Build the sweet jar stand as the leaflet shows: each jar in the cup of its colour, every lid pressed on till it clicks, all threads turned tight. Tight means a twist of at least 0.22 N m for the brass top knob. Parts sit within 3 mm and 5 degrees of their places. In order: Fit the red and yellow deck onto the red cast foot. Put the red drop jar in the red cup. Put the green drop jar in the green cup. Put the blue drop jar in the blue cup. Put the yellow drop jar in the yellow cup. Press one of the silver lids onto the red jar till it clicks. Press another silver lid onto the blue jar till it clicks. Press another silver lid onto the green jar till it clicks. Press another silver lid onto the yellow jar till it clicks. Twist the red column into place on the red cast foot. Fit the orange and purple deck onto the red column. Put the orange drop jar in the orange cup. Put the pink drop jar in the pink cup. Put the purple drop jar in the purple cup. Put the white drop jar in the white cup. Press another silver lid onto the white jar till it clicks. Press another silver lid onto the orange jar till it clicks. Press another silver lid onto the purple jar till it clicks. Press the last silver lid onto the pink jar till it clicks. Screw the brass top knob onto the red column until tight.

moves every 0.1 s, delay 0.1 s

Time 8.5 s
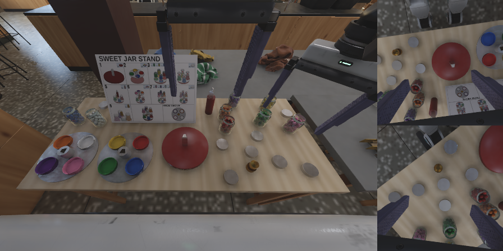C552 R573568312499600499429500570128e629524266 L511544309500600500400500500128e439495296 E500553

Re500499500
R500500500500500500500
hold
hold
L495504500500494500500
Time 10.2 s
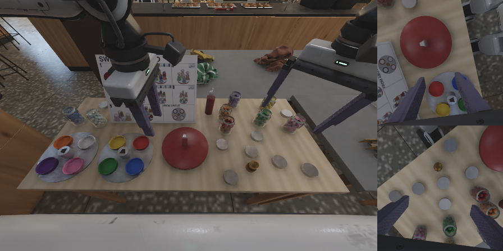C552 R573568312500600500429500570128e628523267 L474573308500600500494500400062e404501288 E500553

L466527500500458500500e474510484
L465527500499458500500e474511483
L465527499500458500500
L465527499500458501500
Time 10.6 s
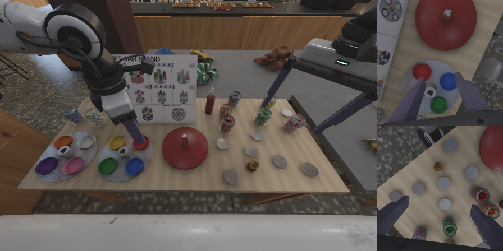C552 R573567312500600500429500570128e628523267 L459585308501600500555499416062e391505281 E500553

L465527500500459501500
L466527500500459500500
L467527499500460500500e482513481
L471528499500466501500
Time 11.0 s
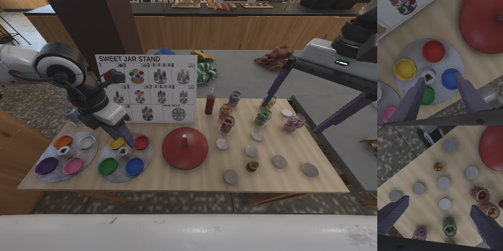C552 R573567312500600500429500570128e628523267 L444597308501600500594499465062e381513273 E500553

L478529500500474501500
L487527500500484500500e493518496
L494521500500493500500e497515500
L498511500e499509501
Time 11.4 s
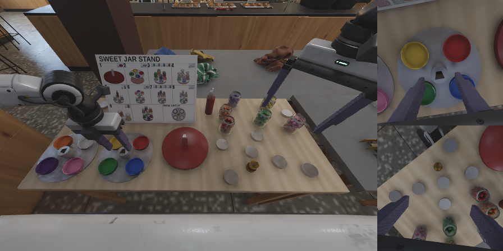C552 R573567312500600500429500570128e628523267 L436610308501600499600499499062e376520268 E500553

L500503500
L500500500
hold
L500501500
L500505500
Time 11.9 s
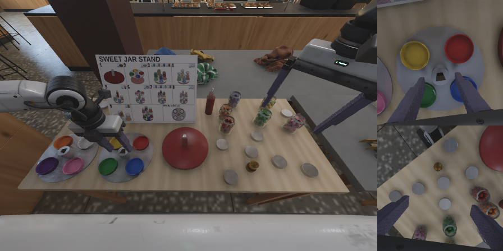C552 R573568312500600500429500570128e628523267 L435611308500600500600500499062e375522268 E500553

L500511500
L500517501
L500521502
L500518501500499500500
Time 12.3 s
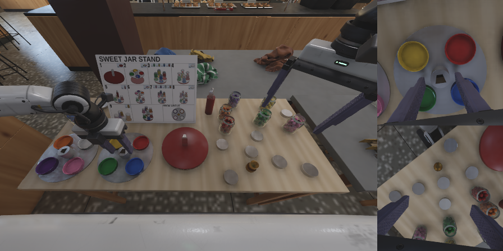C552 R573568312500600500429500570128e628523267 L435616308500600500600500499062e376523270 E500553

L500513500
L500506500
hold
hold
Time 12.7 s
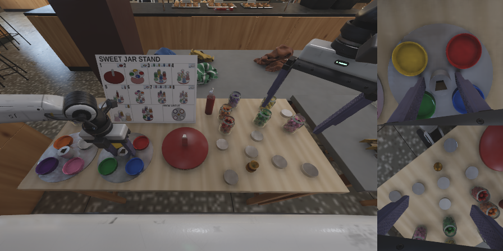C552 R573568312500600500429500570128e628523267 L435622308500600500600500500062e377525271 E500553

L500500500501500500460
L500500500501500500460
L500500500500500500460
hold
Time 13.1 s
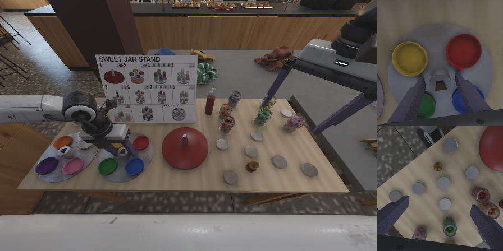C552 R573568312500600500429500570128e628523267 L435622308500600500600500500053e376525271 E500553

L500500500500500500460
L500500500500500500490
L500500500500500500490
L500500500500500500490
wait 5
L500491500
L501479500
R500500500 L505462501
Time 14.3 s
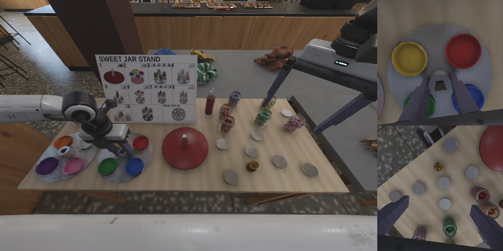C552 R573568312500600500429500570128e628523267 L435621308500600500600500500041e376525271 E500553

L511450502e504480499
L524450504e514474511
L538457505500501501500
L552469507
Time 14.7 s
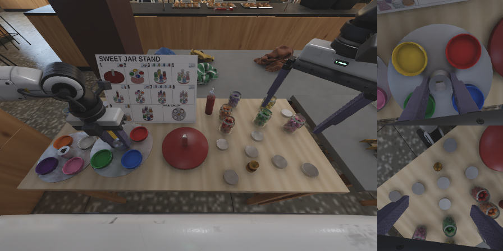C552 R573567312500600500429500570128e628523268 L441602309500600500600500500041e378517271 E500553

L562480509
L567486509500501499500e554484540
L567488509e556486534
L565489508e556490528
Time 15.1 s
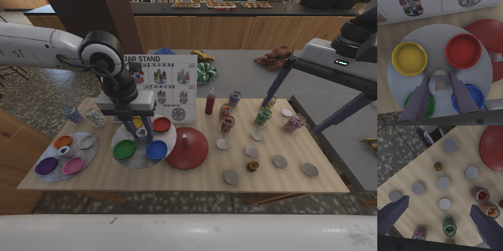C552 R573568312500600500429500570128e628523267 L470592313499600499600501498041e404507292 E500553

L561491508e554494522
L549498507e545500516
L535506505501501499500e532504511
L519512504e518507507
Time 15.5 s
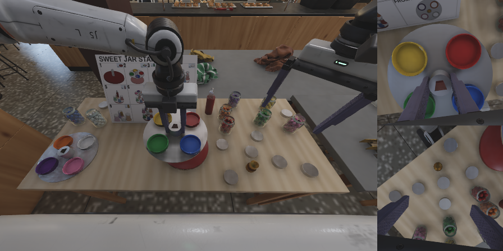C552 R572568312500600500429500570128e628523268 L492590315499600499600501498041e421506298 E500553

L508515503e507507504
L502510501
hold
hold
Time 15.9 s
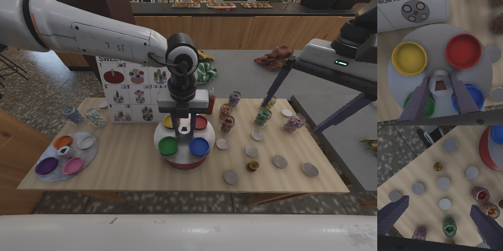C552 R573568312500600500429500570128e628523267 L498595316500600500600500498041e427508301 E500553

L499499500
hold
hold
L499499500
hold
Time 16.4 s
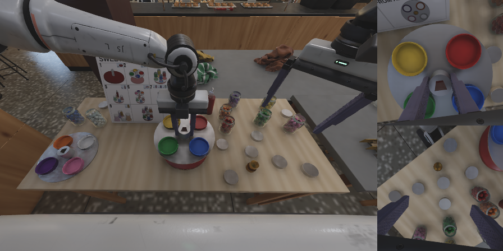C552 R573568312500600500429500570128e628523267 L497595316500600500600500498041e426508301 E500553

hold
hold
L501499500
L501501501
L501503502
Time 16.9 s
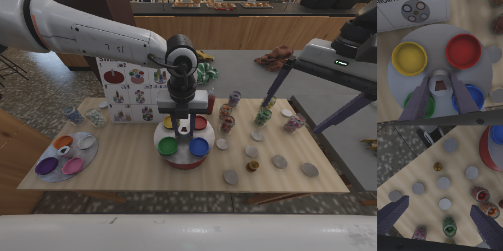C552 R573568312500600500429500570128e628523268 L497596317500600500600500498041e426509301 E500553

L500504501
L500504500
L500504499
L500504499
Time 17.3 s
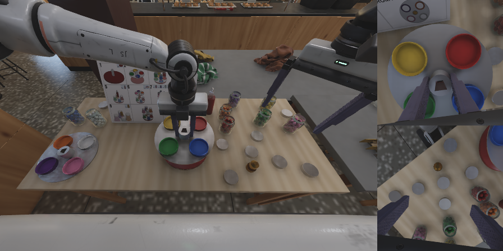C552 R573568312500600500429500570128e628523267 L497598317500600500600500498041e427510301 E500553

L500504500
L500503500
hold
hold
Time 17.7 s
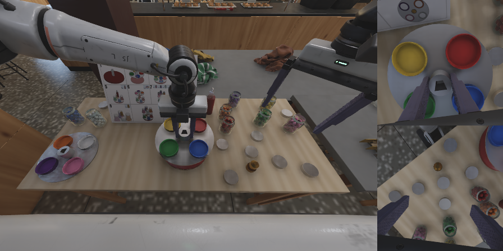C552 R573568312500600500429500570128e628523267 L497600317500600500600500498041e427511302 E500553

hold
hold
hold
L501498500
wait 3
L500505500
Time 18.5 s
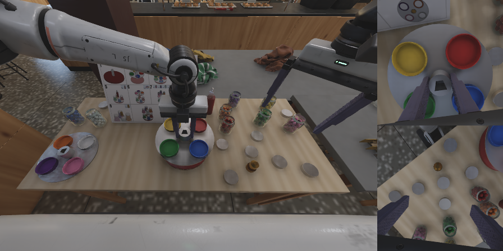C552 R573568312500600500429500570128e628523267 L498600317500600500600500498041e427511302 E500553

L500513500
L500517499
L501516500
L500516499
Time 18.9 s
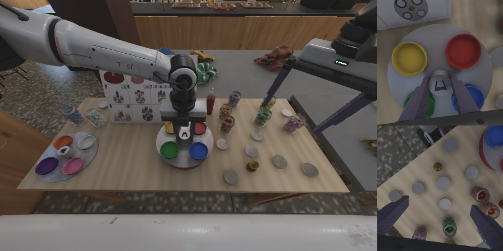C552 R573568312500600500429500570128e628523267 L498605317500600500600500498041e428514303 E500553

L500516499
L501514500
L501511500
L501506500
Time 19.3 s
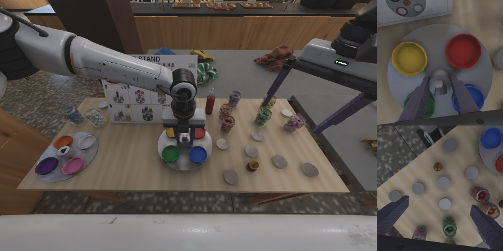C552 R573568312500600500429500570128e628523267 L498613317500600500600500498041e429518304 E500553

hold
hold
L500499500
hold
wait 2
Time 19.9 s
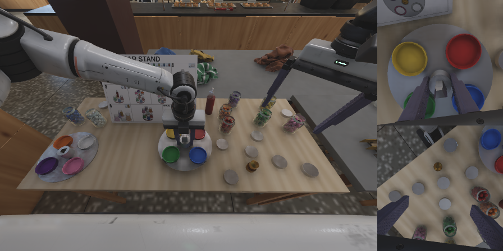C552 R573568312500600500429500570128e628523268 L498614317500600500600500497041e429518304 E500553

L500500500500500500515
hold
hold
hold
hold
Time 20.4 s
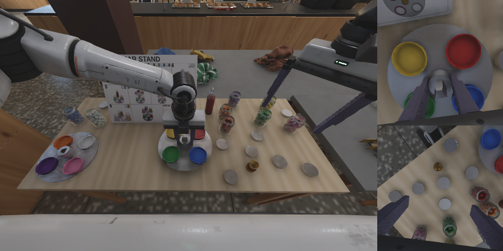C552 R573568312500600500429500570128e628523268 L498614317500600500600500497050e429518304 E500553

L500500500
hold
R498502501500505500500 L500493500
R496504504500511500500 L500484499
R492507507500519500500 L497470499
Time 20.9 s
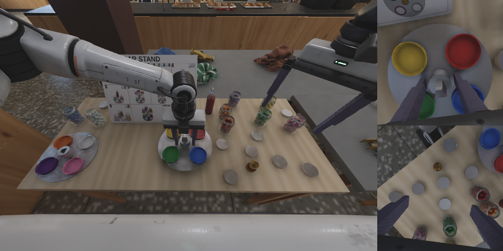C552 R572568312500600500431500573128e628523268 L498613317500600500600500497056e429518304 E500553

R489509511500526500500 L492456499500500500520
R486511514500533500500 L479451498
R484513516501538500500 L465454498499499500500
R483514516501540500500e489499515 L451464497
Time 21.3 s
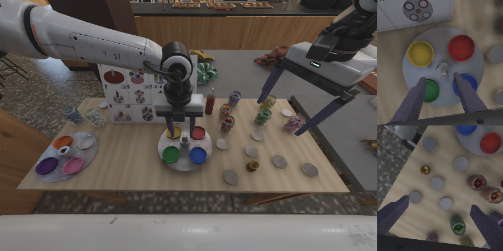C552 R567572317500600499463500593128e625523273 L493596316500600501600500498056e422509300 E500553

R483514516500540500460e488498515 L441474496
R484514517500540500460e487498515 L435481495499499501500
R484514517501540500460 L433484495
R483514516501540500500 L433485495e451505459
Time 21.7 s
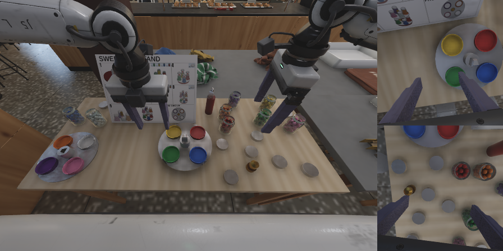C552 R560578324500600499523501597128e619522280 L469583315501600500600499499076e399505288 E500553

R483514516501540500465 L433486495500499501500e456508457
R484514517501540500500 L436486495e462513458
R484515516500540501500 L439487495e470515461
R484515516500539501500 L450494497
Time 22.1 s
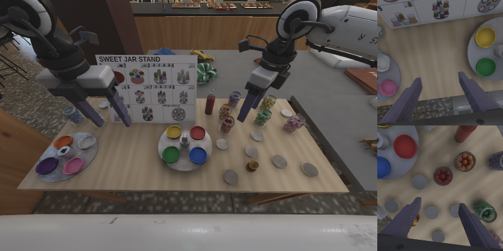C552 R553585331500600500575500566078e613523287 L441576312501600501600499500076e379510268 E500553

R485514516501538500500 L463503498499499501500
R487517513501532500500 L477512499
R490520510500525500500 L488517499
R494521507500516500500 L496512500
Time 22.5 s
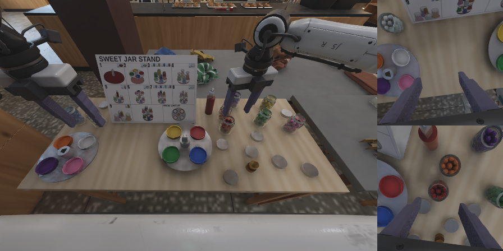C552 R546591338500600500599500516078e606525292 L424577311501600500600499501076e371516258 E500553

R497520503501507500500 L499504500
R499512501501502500500
R500504500
R500500500
